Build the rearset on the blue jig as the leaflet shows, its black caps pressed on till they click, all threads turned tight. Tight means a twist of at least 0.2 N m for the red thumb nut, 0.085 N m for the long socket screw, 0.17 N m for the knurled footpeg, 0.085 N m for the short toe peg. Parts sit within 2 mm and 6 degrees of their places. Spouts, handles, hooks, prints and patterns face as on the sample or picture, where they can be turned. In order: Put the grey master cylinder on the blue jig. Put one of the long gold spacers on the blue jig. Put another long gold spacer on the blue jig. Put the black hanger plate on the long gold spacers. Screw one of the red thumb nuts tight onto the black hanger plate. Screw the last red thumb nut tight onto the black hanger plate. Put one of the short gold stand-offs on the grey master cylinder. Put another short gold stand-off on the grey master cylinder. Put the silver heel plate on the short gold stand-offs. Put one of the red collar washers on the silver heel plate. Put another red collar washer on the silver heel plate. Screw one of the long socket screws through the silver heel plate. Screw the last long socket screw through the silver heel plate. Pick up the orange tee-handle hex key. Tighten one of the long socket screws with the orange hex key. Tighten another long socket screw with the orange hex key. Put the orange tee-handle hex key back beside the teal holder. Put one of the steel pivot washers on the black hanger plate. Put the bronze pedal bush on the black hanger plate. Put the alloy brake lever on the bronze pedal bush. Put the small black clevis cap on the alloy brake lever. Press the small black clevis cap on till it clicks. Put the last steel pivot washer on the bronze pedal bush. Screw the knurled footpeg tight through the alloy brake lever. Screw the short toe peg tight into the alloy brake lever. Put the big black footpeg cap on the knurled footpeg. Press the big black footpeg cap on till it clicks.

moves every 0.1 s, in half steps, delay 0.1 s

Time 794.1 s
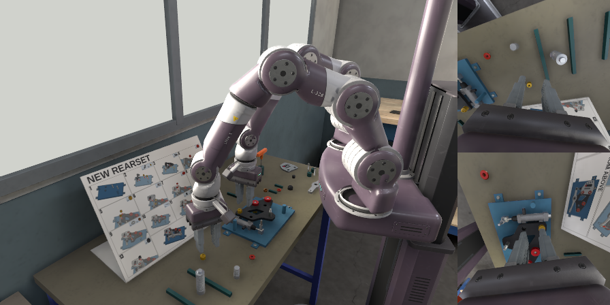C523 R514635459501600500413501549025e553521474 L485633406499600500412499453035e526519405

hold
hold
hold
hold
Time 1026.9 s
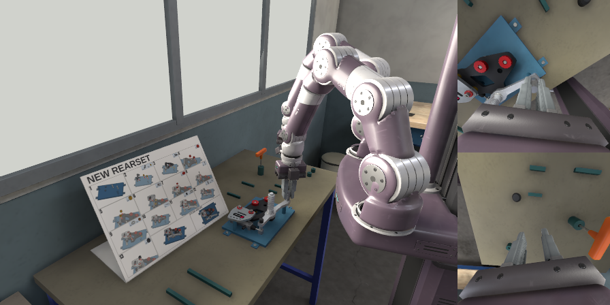C523 R564633538500600499406500533033e587515513 L552637475499600501599501511015e566521440

hold
L502500499502500499500
hold
hold
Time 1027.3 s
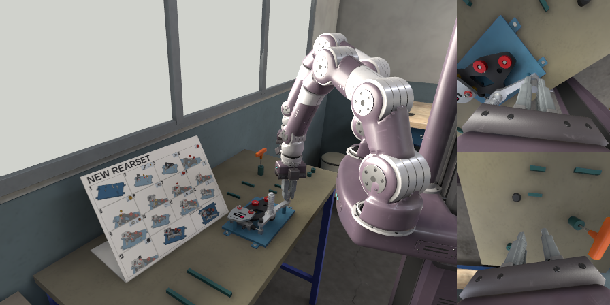C523 R564633538500600499406500533033e587515513 L552637475499600501599500511015e566521440

L502500499500548500500
L501500497500598500500
L501500497502618499500
L501500497500618500500
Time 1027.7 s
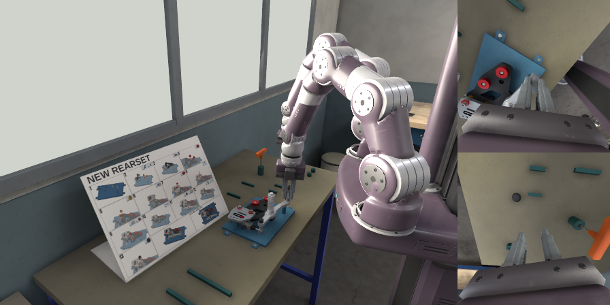C523 R564633538500600499406500533033e587515513 L552637475499600501593501464015e566521440

L501500497500618500500
L501500497500620500500
L501500497500618500500
L501500497500618500500
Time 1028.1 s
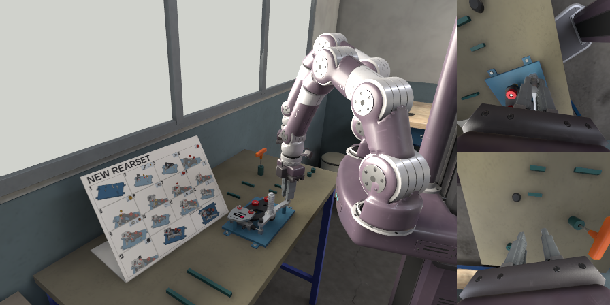C523 R564633538500600499406500533033e587515513 L552637476500600501531501405015e566521440

L501500497500618500500
L501500497500620500500
L501500497500620500500
L501500497500618500500
